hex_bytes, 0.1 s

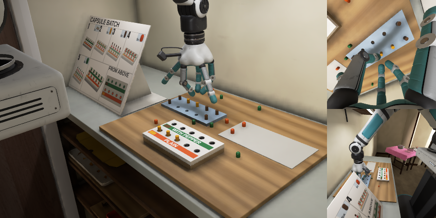R 72 376 944, 0 100 0, 79 0 61, 18, tips 0 -17 146, 112 -36 130, 10 14 146, -10 14 147, -108 -35 134. Base. Camera 451, -3 41 91, 100 8 0

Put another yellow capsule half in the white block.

7F7804841800800800E34800800800800800800800800800800800800800800800800800800
